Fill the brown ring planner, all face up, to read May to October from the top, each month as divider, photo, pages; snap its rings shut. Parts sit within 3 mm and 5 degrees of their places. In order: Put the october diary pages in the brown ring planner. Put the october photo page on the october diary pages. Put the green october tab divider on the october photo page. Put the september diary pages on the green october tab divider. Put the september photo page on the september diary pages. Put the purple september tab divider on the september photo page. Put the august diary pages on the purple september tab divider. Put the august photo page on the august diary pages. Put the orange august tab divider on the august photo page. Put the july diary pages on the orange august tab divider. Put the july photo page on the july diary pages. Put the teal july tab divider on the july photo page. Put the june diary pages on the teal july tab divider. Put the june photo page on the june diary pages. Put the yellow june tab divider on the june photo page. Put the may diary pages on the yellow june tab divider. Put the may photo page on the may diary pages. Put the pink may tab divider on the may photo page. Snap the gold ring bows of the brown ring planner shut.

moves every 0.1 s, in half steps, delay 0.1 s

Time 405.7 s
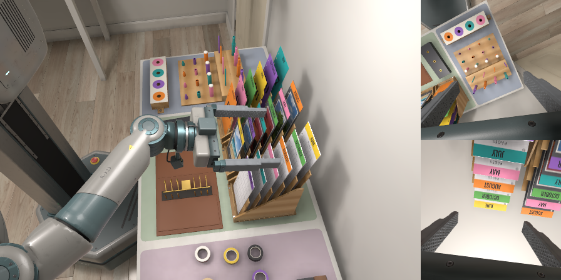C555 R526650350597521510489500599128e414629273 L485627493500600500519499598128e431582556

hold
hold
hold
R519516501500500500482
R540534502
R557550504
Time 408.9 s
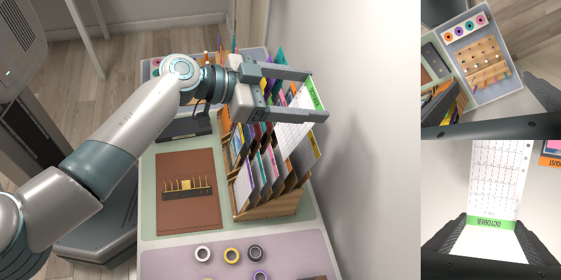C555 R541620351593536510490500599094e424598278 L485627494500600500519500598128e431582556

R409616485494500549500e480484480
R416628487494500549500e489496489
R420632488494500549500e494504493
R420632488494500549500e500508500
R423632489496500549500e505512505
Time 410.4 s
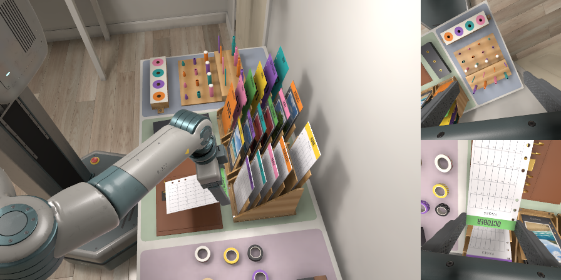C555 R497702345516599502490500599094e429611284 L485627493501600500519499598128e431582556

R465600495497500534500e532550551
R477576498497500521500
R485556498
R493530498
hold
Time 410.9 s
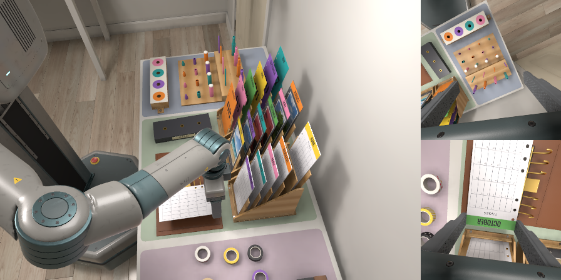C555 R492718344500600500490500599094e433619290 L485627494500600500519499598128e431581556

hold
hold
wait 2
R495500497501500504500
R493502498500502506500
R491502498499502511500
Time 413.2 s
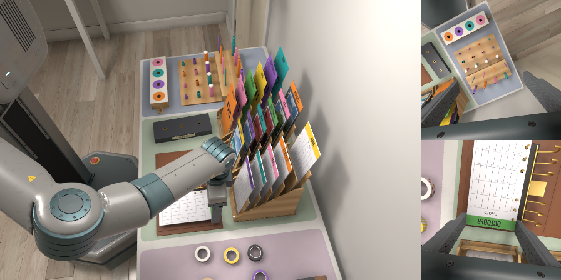C555 R491726344493600499491500600110e435624295 L485627494500600500519499598128e431581556

hold
R498494501501500496500
R503466503502500483500
R508434506504500470500e477456452
R511406511506500459500
R510398520507500455500
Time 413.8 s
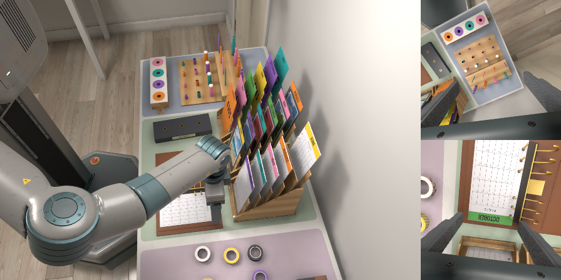C555 R492720344504600500491500600110e431619288 L485627494500600500519500598128e431581556

R510398530506500453500
R514400536506500453500
R517400541506500453500
R518400545506500453500e488480485
R519402549504500453500e494488491
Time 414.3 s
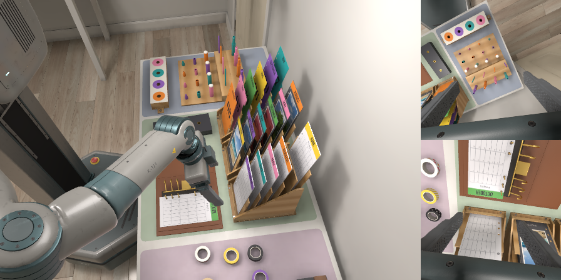C555 R495699351537593504491500600110e426612280 L485627494500600500519500598128e431581556

R522404552504498453500e499492498
R526408557506498453500e506504509
R530410560506500451500e512512513
R533414564506500451500e518518522
R540418566506500451500e525524533
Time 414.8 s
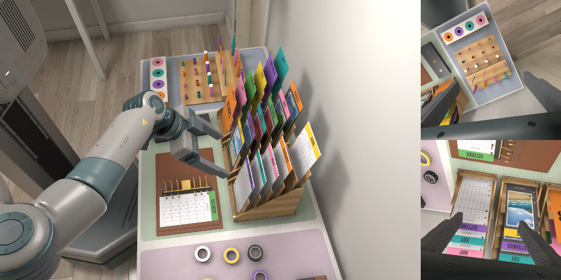C555 R501680363565575507490500600110e427612281 L485627493500600500519499598128e431581556

R549426566506500453500
R557434568506498453500
R567448565506500451500
R576462560506500451500e529556556
R584480552506500451500
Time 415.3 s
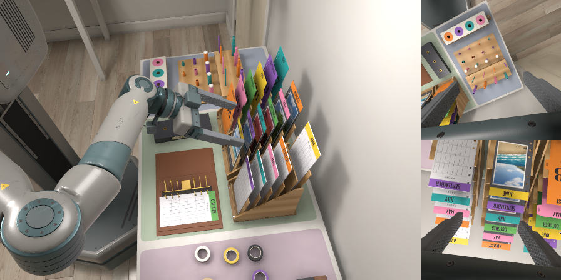C555 R513666377587549509490500599110e433620291 L485627494501600500519499598128e431581556

R588494543504500453500
R581510532504498462500
R572518522502500470500e510556545
R557522512e509534535
R543522507500500492500e510520528
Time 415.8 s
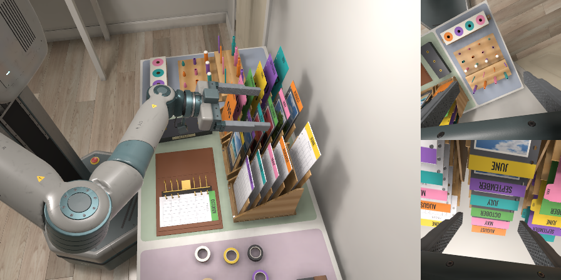C555 R530666385597523510490500599110e436632301 L485627493500600500519499598128e431581556

R525514502
hold
hold
hold
R497498497500500500482
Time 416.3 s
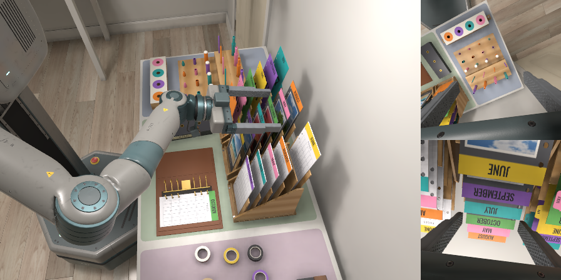C555 R535669386597521510489500599110e437633303 L485627494501600500519499598128e431581556

hold
hold
hold
R499492498
R504452499500500500497
R510406499e515440494
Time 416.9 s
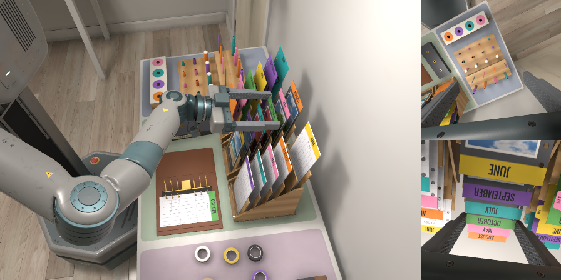C555 R535669386597521510490500599094e437633303 L485627494500600500519499598128e431581556

R515368500e521412492
R517358502e521402494
R517356502e517404495
R515356500e514402496
R507358494501500502500e506402492
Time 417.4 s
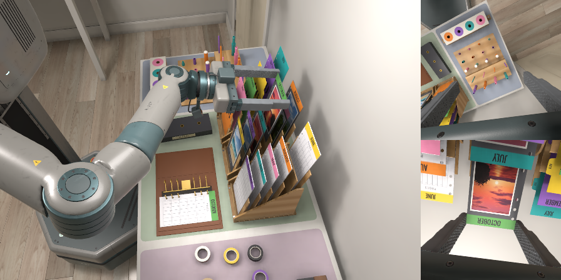C555 R539643386597521510489500599094e441614301 L485627494500600500519499598128e431581556

R494368485500500508500e498398486 Le505502497
R467410461497500521500e482404463 Le505504497
R442464439497500534500e467420447
R426524424495500543500e455440433
R422570424496500547500e457466439
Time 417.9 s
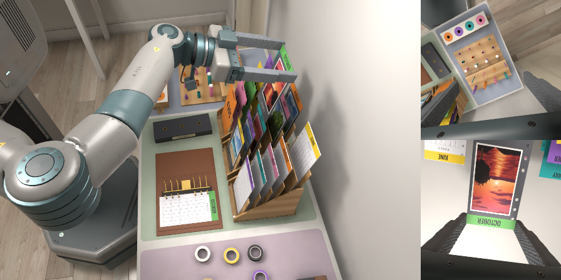C555 R534624380594533510490500599094e436595293 L485627494500600500519500598128e431582556

R425602429494500547500e461486446
R429616434494500549500
R432622439494500549500
R433624443496500549500
R436626445496500549500e481514476
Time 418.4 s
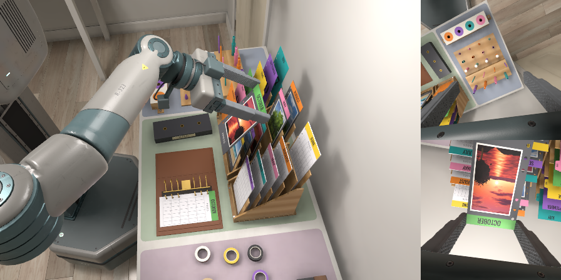C555 R519645366577563508489500599094e429595283 L485627494500600500519500598128e431582556

R436626447496500549500
R437626449494500549500
R438626452494500549500
R440628454494500547500e502532501
R442628453494502547500e508532508
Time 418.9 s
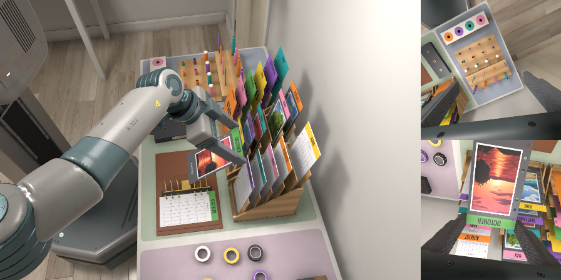C555 R507672355551586506489499599094e427600281 L485627493501600500519499598128e431582556

R443628457494502547500
R444630459494500549500
R449630464496500549500
R452628467496500547500
R460616473496500540500e525554539
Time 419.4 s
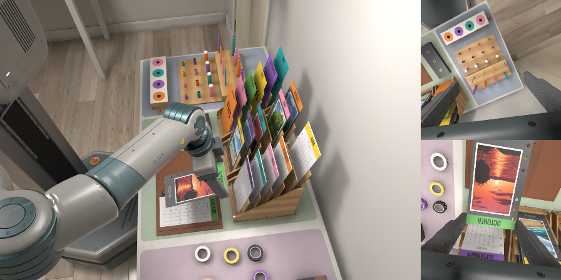C555 R496699347519598502490500600094e430610284 L485627494501600500519499598128e431582556

R468598480497500534500
R480574487497500521500
R488556493
R495530495
R497514497
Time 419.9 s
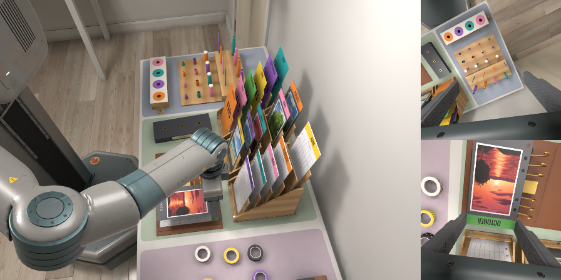C555 R491717344500600501490499600094e433618290 L485627494500600500519499598128e431582556

R498502499
hold
hold
R500504500
R499510498
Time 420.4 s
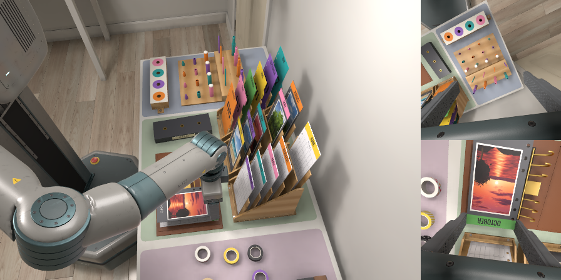C555 R491719344500600500490500600094e433618290 L485627494500600500519499598128e431582556

R499518498
R498520499
R498522499
R498522499
R499522498
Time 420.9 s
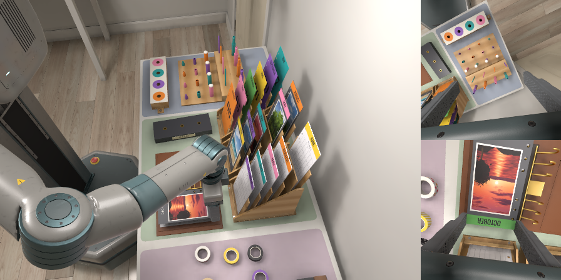C555 R491723343500600500490500600094e433621291 L485627493500600500519499598128e431582556

R498522499
R498516499499500498500
R498508499
hold
hold
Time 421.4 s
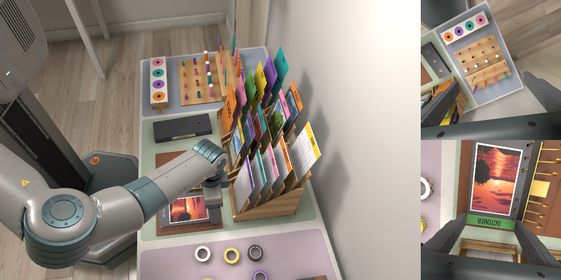C555 R491726344501600500490500600094e433623291 L485627493500600500519499598128e431582556

R498498499500500500516
hold
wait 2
R498490501501500498500
R501456510502500483500
R504416522504500468500e481450460
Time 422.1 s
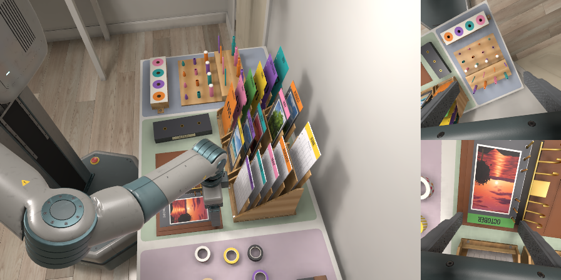C555 R491726344502600500490500600110e432622290 L485627494500600500519499598128e431582556

R505386542505500455500
R503380559506500451500
R504386578508500450500
R505392588508500450500
R509398595508500450500
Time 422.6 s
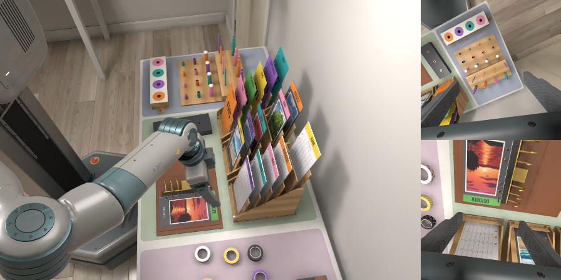C555 R493704354533594503490500600110e429613283 L484627493501600500519500598128e431582556

R508404601506500451500e525498531
R510410607506500451500
R511412613505500449500
R516418616505500449500
R521422617507500448500e549530584
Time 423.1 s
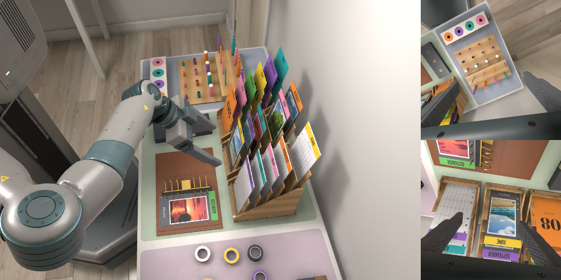C555 R495685376563577506490500600110e435615293 L485627494500600500519499598128e431582556

R527430619507498448500
R532438620507498448500
R543448621505500449500e544546612
R554460618505500449500e540544618
R571476610505500449500e530548614
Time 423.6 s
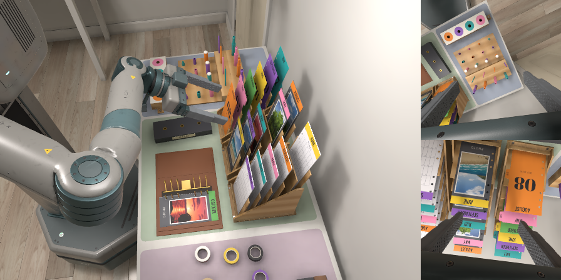C555 R502672401586549509490500599110e445623315 L485627493500600501519499598128e431581556

R581494596506500451500e519554603
R585510571504500462500
R579524547503498472500 L497496497
R564526524
R548526510
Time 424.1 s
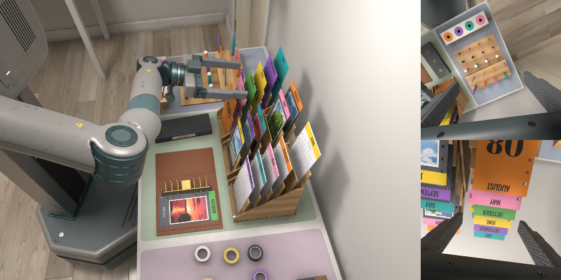C555 R519672419597523510490500599110e448632331 L485627494500600500519499598128e431581556

R527516501499500498500
R512508499
Re502498506
hold
hold
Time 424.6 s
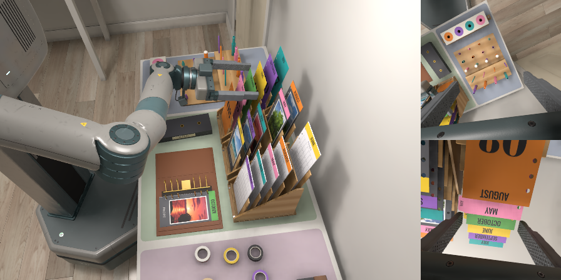C555 R524675420597521510490500599110e448634333 L485627494501600500519499598128e431581556

hold
R497498497500500500482
hold
hold
R498498499
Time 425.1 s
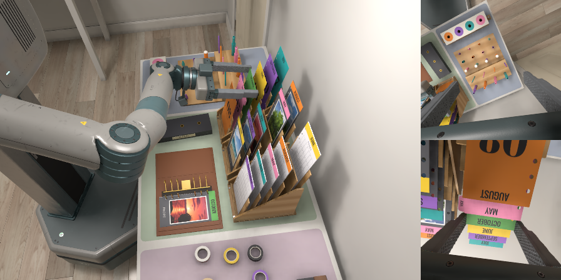C555 R524675420597521510490500599094e448633333 L485627494500600500519499598128e431581556

R502472499
R508428500e512458497
R515386500e518426491
R516362500500500500497e520410490
R516356500e518404489
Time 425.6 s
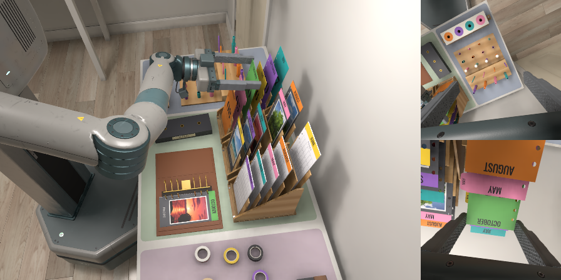C555 R526661420597521510489500599094e450624332 L485627493500600500519499598128e431581556

R516354500e514404490
R513356494e509404487
R505360486501500502500e504408482
R490382463499500511500e496412462
R475418430498500523500e483418430 Le500498500
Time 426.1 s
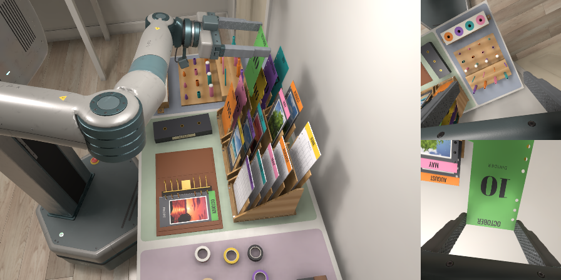C555 R529632418597523510489500599094e452604328 L485627494500600500519500598128e431581556

R462466403497500534500e471432408
R453514386496500540500e464458396
R449552385497500542500e461482399
R450576391495500545500e461496407
R450592397495500545500e461508417
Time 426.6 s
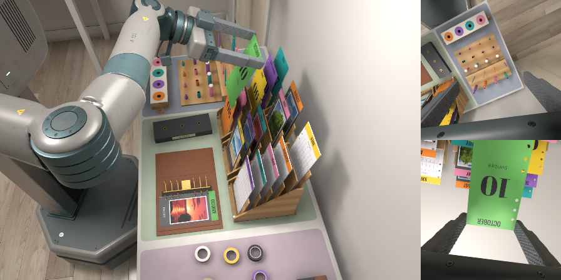C555 R520634397587548509489500599094e444595307 L485627493501600500519499598128e431581556

R451598401495500545500e462512425
R452602403495500543500e460512428
R450604406495500543500
R451606410495500545500
R452608413495502545500
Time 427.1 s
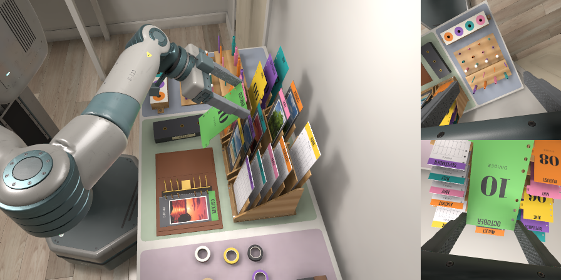C555 R511656377568573507489500599094e436598292 L485627493501600500519500598128e431581556

R453612415495502545500
R453612417495502545500e477528469
R454614421495500545500e481530476
R455614423495500545500e485530481
R456618427495500545500e488536487
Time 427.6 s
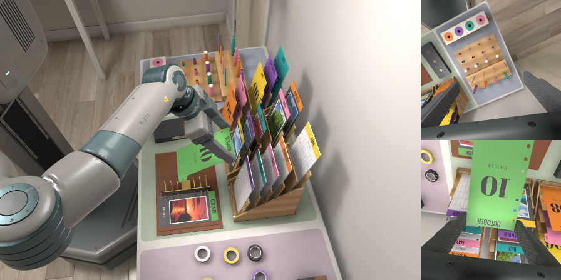C555 R502680360541591504490500599094e431604285 L485627493500600500519499598128e431581556

R456618429495500543500e495542497
R458618435495500543500e502548508
R459622439495500543500e506552515
R463616448496500540500
R471604460497500534500
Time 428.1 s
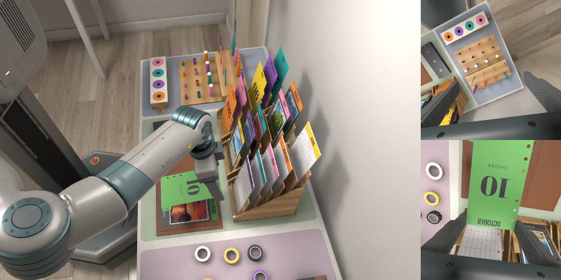C555 R494705347511599501490500599094e431613286 L485627493501600500519499598128e430581556

R478584473496500526500
R488564485
R494542493
hold
hold
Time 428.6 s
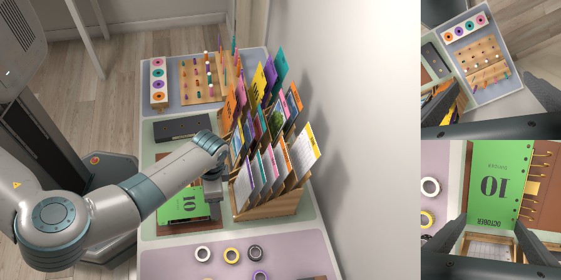C555 R491718344500600500490500599094e432621290 L485627494500600500519499598128e430581556

hold
hold
R498504499
R498510499501500498500
R498518499
R498520499
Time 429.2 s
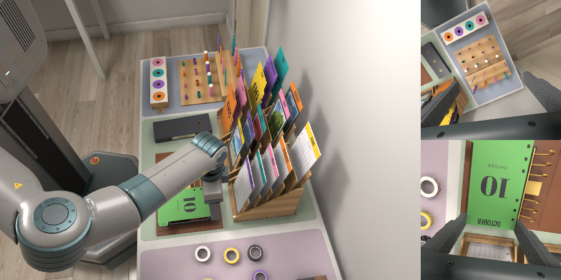C555 R491720344501600500490500599094e432622289 L485627494500600500519499598128e430581556

R498522499
R498522499
R498522499
R498522499
Re504506507
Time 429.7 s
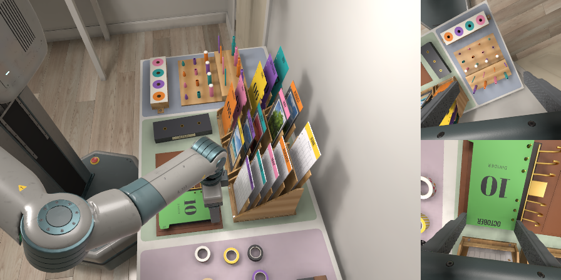C555 R491725343501600500490500599094e431625290 L485627494500600500519499598128e430581556

hold
hold
hold
hold
R498500499500500500516
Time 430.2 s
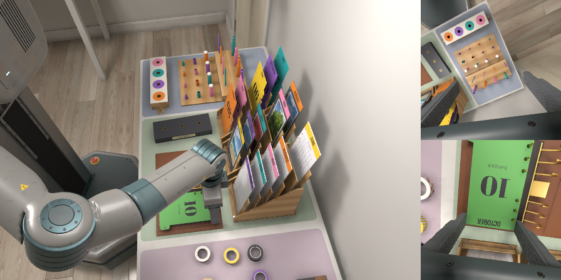C555 R491726343501600500490500599094e432625291 L485627494500600500519499598128e430581556

hold
hold
hold
R500484500502500491500
R504460499502500477500
R506436498505500464500
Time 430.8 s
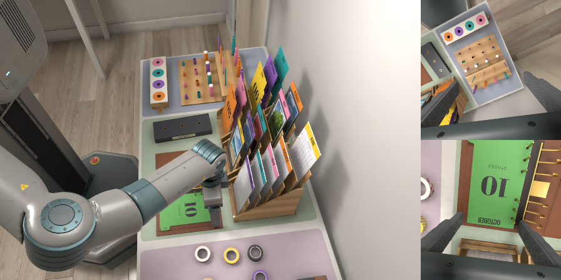C555 R491725344503600500490500599110e431624289 L485627494500600500519500598128e431581556

R504424499505500455500
R504420501506500451500
R502420501506500451500e449480441
R501418502506500451500e448486445
R499418502506500451500e447492448
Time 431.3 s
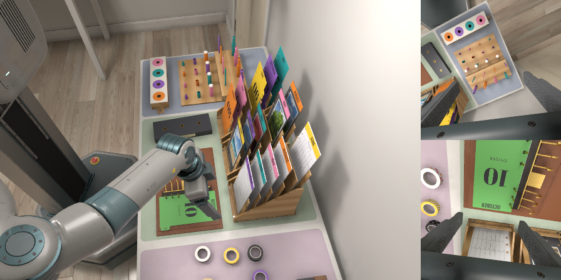C555 R493710344535594503490500599110e420619275 L485627493500600500519500598128e430581556

R499416502508500450500
R497416503508500450500
R499414502506500451500
R501414504506500451500
R514418507506500451500
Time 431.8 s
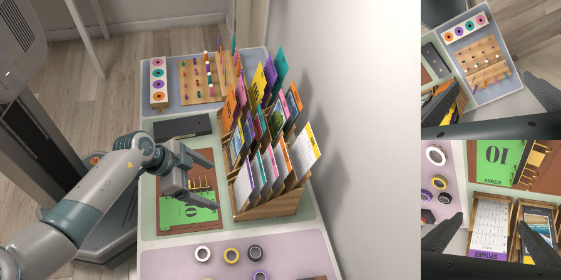C555 R493693344565576507490500599110e409621267 L485627493500600500519500598128e431581556

R531428508506500451500
R550448509506500451500e487546506
R565474510506500451500e493560514
R573496510506500451500e496576524
R573510510505500449500e494592531
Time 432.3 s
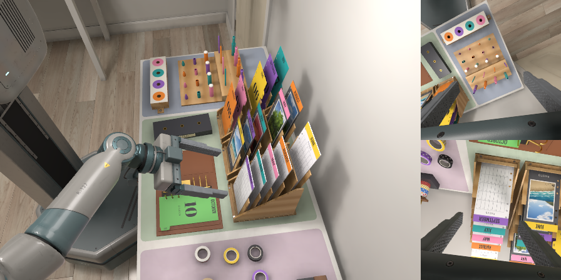C555 R501682346587549509490499599110e405631267 L485627493500600500519499598128e431581556

R566516507504500453500
R558518507504500460500
R547520506502500470500
R540522504
R530518502
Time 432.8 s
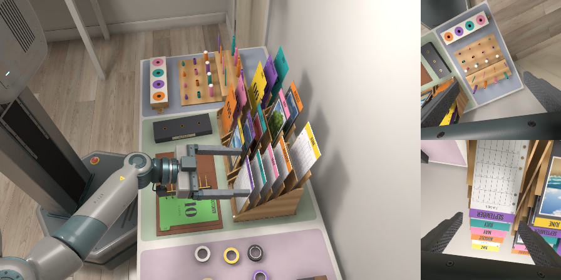C555 R515685348597523510490500599110e404647273 L485627493501600500519499598128e431581556

hold
hold
hold
hold
R498498499500500500482
hold
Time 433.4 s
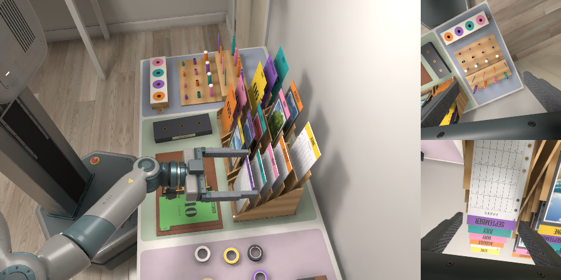C555 R518687348597521510490500599110e405648275 L485627493501600500519499598128e431581556

hold
hold
R502474499e510482497
R508430500e518456489
R513400501500500506500e528426482
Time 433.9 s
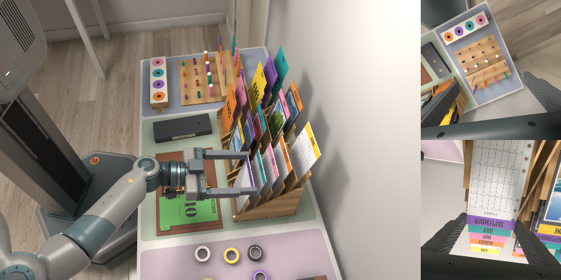C555 R518684348597521510490500599094e406646274 L485627493500600500519499598128e431581556

R508404498497500521500e539400481
R491432498495500536497
R469464494495500545500
R450498492494498549500
R441528489494500549500
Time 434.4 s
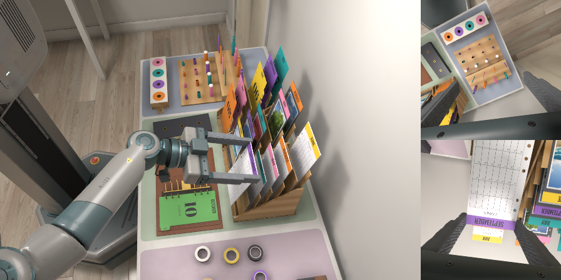C555 R516671348590543509490500599094e412626270 L485627494500600500519499598128e431581556

R443550488494500549500e516438498
R447562489494500549500
R452566490496500549500
R452570492496500549500
R454572491496500549500
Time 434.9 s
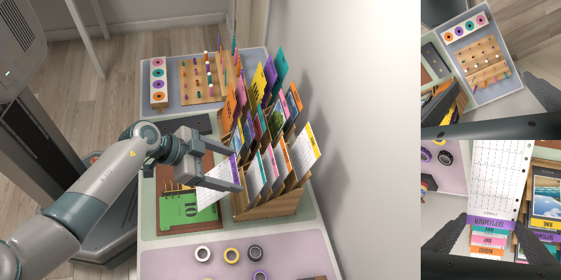C555 R506683346570571507490500599094e415615270 L485627493500600500519499598128e431581556

R457570493494500549500
R459570494494500549500e540478533
R461570494494500549500e540482535
R464572495494500549500e544486540
R465570493494500549500
